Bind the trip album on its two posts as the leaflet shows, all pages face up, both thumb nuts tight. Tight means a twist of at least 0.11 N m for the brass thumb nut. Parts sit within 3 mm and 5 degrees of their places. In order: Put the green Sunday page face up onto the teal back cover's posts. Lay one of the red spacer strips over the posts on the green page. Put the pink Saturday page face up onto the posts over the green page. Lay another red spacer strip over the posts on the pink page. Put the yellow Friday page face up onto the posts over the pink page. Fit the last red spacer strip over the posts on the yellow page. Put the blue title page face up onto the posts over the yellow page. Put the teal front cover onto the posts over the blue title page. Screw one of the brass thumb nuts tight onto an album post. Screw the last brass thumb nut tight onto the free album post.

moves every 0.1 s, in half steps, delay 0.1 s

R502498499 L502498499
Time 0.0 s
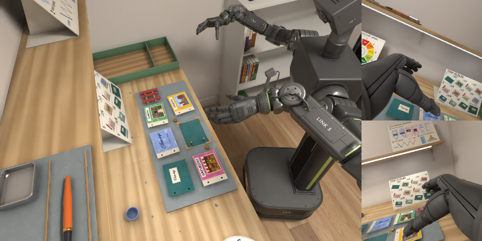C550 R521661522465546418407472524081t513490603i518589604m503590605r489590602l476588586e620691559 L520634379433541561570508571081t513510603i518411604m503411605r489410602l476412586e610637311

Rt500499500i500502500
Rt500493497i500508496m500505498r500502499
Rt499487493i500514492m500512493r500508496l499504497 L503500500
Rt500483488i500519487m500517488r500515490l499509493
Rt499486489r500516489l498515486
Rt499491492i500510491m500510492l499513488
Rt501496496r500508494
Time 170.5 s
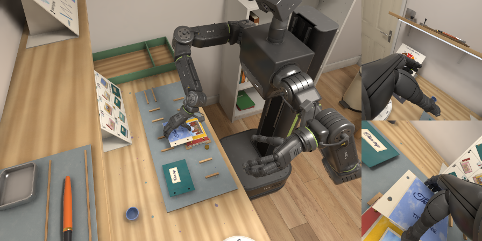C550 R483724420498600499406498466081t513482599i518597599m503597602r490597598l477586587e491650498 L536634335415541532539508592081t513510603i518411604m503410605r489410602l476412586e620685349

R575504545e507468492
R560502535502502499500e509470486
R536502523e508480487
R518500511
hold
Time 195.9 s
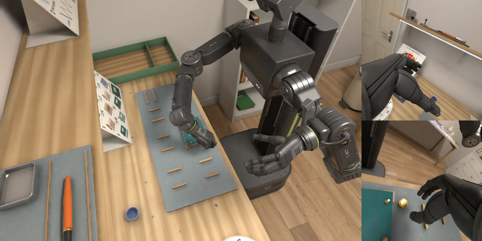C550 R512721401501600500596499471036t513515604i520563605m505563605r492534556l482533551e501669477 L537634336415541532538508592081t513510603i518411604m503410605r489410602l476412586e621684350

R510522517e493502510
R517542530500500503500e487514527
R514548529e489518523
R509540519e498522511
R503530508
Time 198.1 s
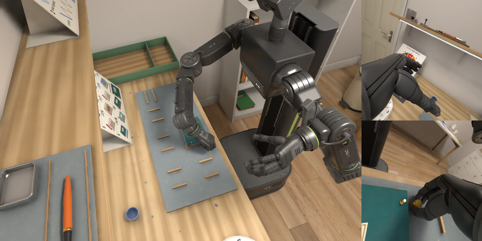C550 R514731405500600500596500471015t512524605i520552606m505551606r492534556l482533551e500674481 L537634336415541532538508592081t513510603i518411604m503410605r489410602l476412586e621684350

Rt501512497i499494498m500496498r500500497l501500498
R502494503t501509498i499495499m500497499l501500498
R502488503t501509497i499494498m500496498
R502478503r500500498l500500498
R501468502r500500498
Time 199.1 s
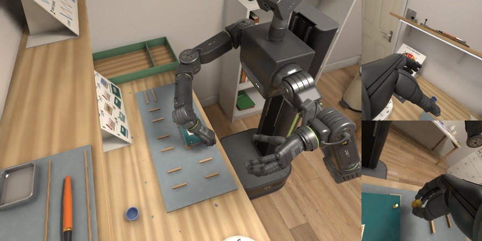C550 R514723405499600500596501471014t512525605i520551605m506550605r492533550l483533545e499669482 L537634336415541532538508592081t513510603i518411604m503410605r489410602l476412586e621684350

hold
Rt502511497i499494498m499496498r500501499l500501499
Rr500501499
R495496504t502512496i499493498m499495498l500501499
R465488506e501490494
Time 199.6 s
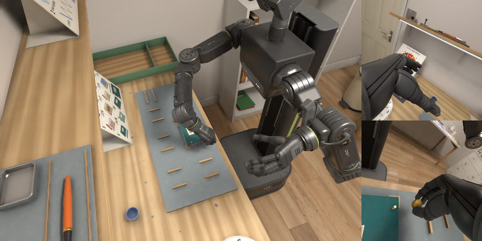C550 R514721405499600500596500471013t513525604i520552605m505550605r492534548l482535544e498669482 L537634335415541532538508592081t513510603i518411604m503410605r489410602l476412586e621684350

R430484509r499501499e503480490
R407494511502500499500e511470475
R403508513e520462463
R430510509e521468465
hold
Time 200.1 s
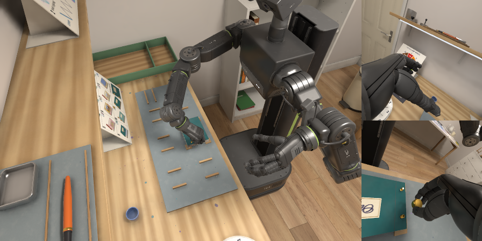C550 R500721406501600501596499472013t513526604i520552606m505550605r491536547l482535543e500665479 L537634336415541532538508592081t513510603i518411604m503410605r489410602l476412586e621684350

R490498503
hold
hold
hold
R504504509
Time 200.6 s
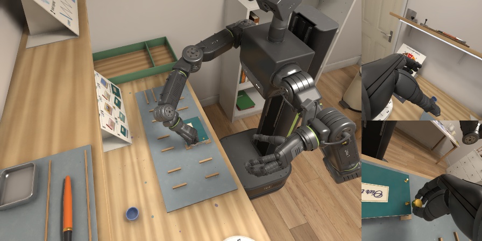C550 R495721407500600500596500472013t513526604i520552606m505550605r491536547l482535543e501662476 L537634336415541532538508592081t513510603i518411604m503410605r489410602l476412586e621684350

R506506515498502501500
R507508520
R507508520e486510522
R505508514e493518515
R503508508e498522504
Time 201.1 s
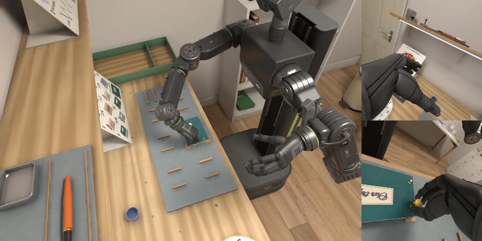C550 R496723409499600500596501471013t513526604i520552606m505550605r491536547l482535543e499662480 L537634336415541532538508592081t513510603i518411604m503410605r489410602l476412586e621684350

R501508504t500511497i498492497e502520499
R500506503e503516498
R502506503
R502506503
hold
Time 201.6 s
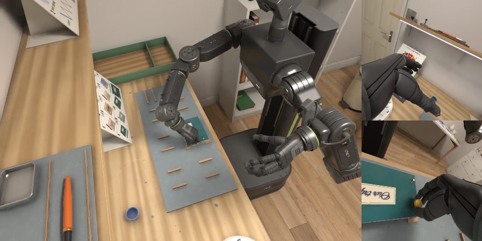C550 R496725410500600500596500471013t512525604i520552605m505550605r491536547l482535543e498666481 L537634336415541532538508592081t513510603i518411604m503410605r489410602l476412586e621684350

hold
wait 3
R502500503500508500500t502513497i499492498
R501500504500522500500t502514496
R501500504500558500500e472504560
R500500503498598501500
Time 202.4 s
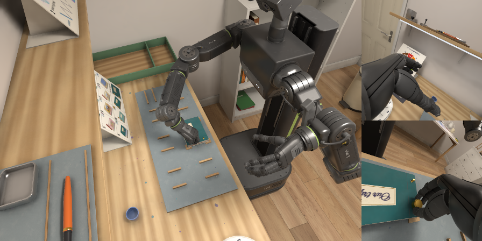C550 R496725410500600500594500466013t511525604i520551605m505550605r491536547l482535543e497666483 L537634335415541532538508592081t513510603i518411604m503410605r489410602l476412586e621684350

R500500503498626501500
R501500504498634501500e470432581 Le500500500
R501498504496616498500
R502500503494596499500e504392505
R502500503494580499500e527370463
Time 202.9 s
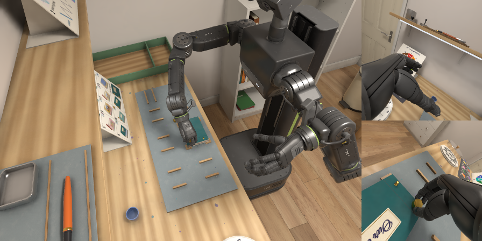C550 R496725410498600502539502408013t511526604i520551606m505550605r491536547l482535543e491657499 L537634336415541532538508592081t513510603i518411604m503410605r489410602l476412586e621684350

R501498502496572501500e558350420
R502498503499558498500
R504500505500546497500e533444461
R504500505500538497500e489516513
R499500506500538500500t505514496
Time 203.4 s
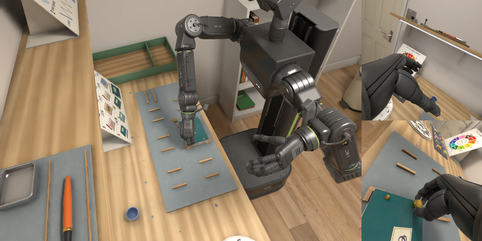C550 R496725410499600500493500400013t511525604i520551605m505550605r491536547l482535543e499632488 L538634335415541532538508592081t513510603i518411604m503410605r489410602l476412586e621684350

R498498504498538501500e469558532
R500498503498538501500e476554525
R500500503498540501500t503513496i498490496e480554520
R501500502500560500500e482570513
R500500503500592500500e492578486
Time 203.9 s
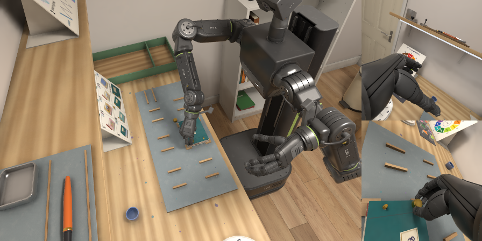C550 R496725410500600500463500407013t512526604i520552606m505551605r491536547l482535543e494642495 L537634336415541532538508592081t513510603i518411604m503410605r489410602l476412586e621684350

R500498503500620500500
R500498503498634501500
R504500502498638501500e541520403
R505500504501640502500e569462378
R505498504501612502500e573440390
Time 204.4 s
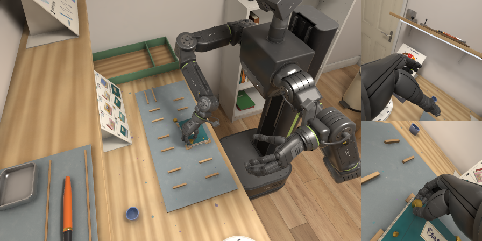C550 R496726410501600499407501464013t512525604i520551605m505550605r491536547l482535543e495654487 L537634336415541532538508592081t513510603i518411604m503410605r489410602l476412586e621684350

R502496503501568504500
R502496503
hold
hold
hold
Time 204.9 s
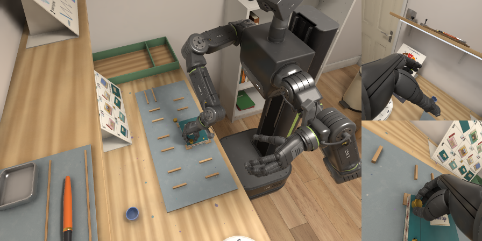C550 R496725410499600499401499514013t512525604i520551605m505550605r491536547l482535543e504646473 L537634335415541532538508592081t513510603i518411604m503410605r489410602l476412586e621684350

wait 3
R502498503
hold
hold
Rt502513496i499491497
Rt501506499i499496499m500498500
Rt500499500i499500500m500501500
Ri500501500
Rt500498500i500502500m500502500
Rt500498500i500502500m500502500
Rt500497500i500503500m500503500
Rt500496500i500505500m500506500r500498502l500500502
Rr500499505l500498504
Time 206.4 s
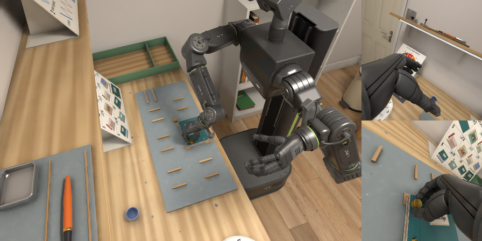C550 R496725410499600500401499514018t512523604i520554606m505553605r491536547l482535543e504646473 L537634336415541532538508592081t513510603i518411604m503410605r489410602l476412586e621684350

Rr500499505l500499503
Rm501502500r500500503l501498504
R501498502500490500500r500500502l501499503
R503498500500474500500r500500502e487504517
R503498500502444499500t501500500e466522545
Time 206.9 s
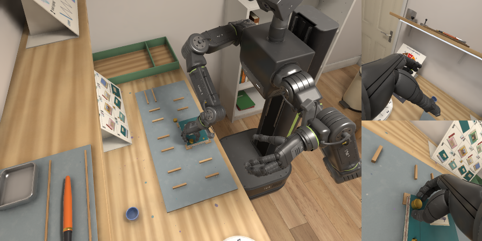C550 R496725410499600500401499513027t512519604i520559606m505559605r491534552l482533548e504646473 L537634335415541532538508592081t513510603i518411604m503410605r489410602l476412586e621684350

R501500502502410499500r500500502l500500501e442546584
R500498503500382500500e438546602
R498498504497370500500
R501498504497364500500
R502498503499364498500e475482575
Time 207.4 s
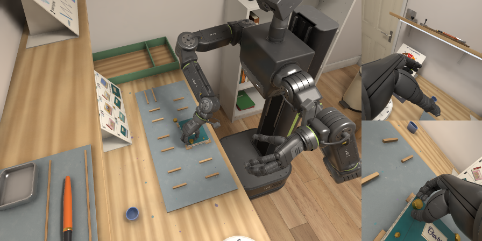C550 R496725410500600501414500449027t513519604i520559606m506559605r491534555l482533550e494652489 L537634336415541532538508592081t513510603i518411604m503410605r489410602l476412586e621684350

R502498503500372500500
R501496502499388498500
R498496501497404500500
R497494500497410500500e491540521
R497494500497410500500
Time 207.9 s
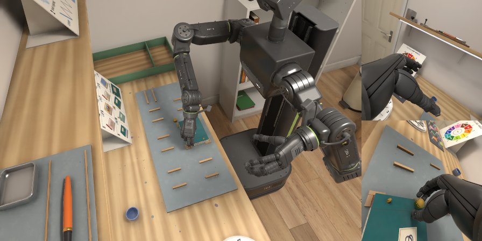C550 R497726410500600502480502402027t513519604i520559606m506559605r491534555l482533550e492647499 L537634336415541532538508592081t513510603i518411604m503410605r489410602l476412586e621684350

R498498501498404497500
R500498503498392497500
R502500503498378497500
R504498502499368498500
R504500502499366498500e547524381
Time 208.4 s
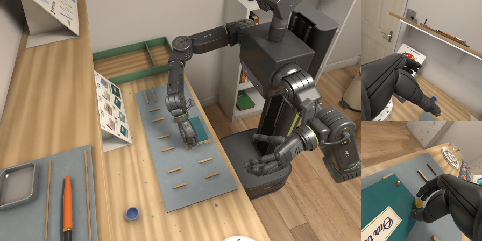C550 R496725410499600501557502418027t513519604i520559606m506559605r491534555l482533550e491666499 L537634336415541532538508592081t513510603i518411604m503410605r489410602l476412586e621684350

R504498502499396498500
R503496500500440500500e531486430
R502496503501476502500
hold
hold
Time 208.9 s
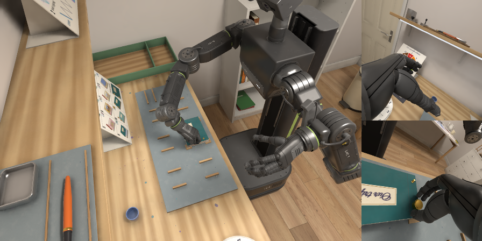C550 R496725410500600500595499470027t513519604i520559606m506559605r491534555l482533550e498668483 L537634335415541532538508592081t513510603i518411604m503410605r489410602l476412586e621684350

hold
Rt500504500i500495500m500496500
Rt500505500i500494500m500495500
R501498502t500505500i500494500
Rt500504500i500494500m500495500
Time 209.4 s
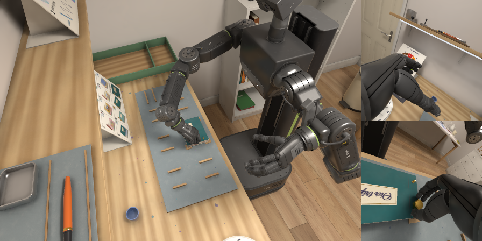C550 R496725410500600500596500471021t513522605i520555606m506556605r491534555l482533550e498668482 L537634335415541532538508592081t513510603i518411604m503410605r489410602l476412586e621684350

Rt500504500i500494500m500495500
Rt500499500i500494500m500495500
Rt500504499i500497499m499499499
Rt500510497i499496498m499497498r500500499l500500499
Rt501516495i499495497m499496497r500500497l501500498
Ri499494498m500495498
